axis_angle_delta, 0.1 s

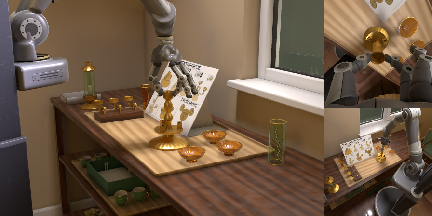R 489 -231 998, 2 -5 -100, 36 -93 5, 31, tips 0 -29 175, 30 95 176, 0 25 177, -30 94 176. Base. Camera -715 -1387 1374, 69 68 -26, 70 -71 -1

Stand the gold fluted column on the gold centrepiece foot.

position: 0.0 0.2 0.0; rotation: 0.00 0.00 -1.00 25.3; gripper: 1.6; thumb: 0.0 2.5 -0.9; index: 0.0 0.0 0.0; middle: 0.0 -3.9 -1.8
base: 0.0 0.0 0.0
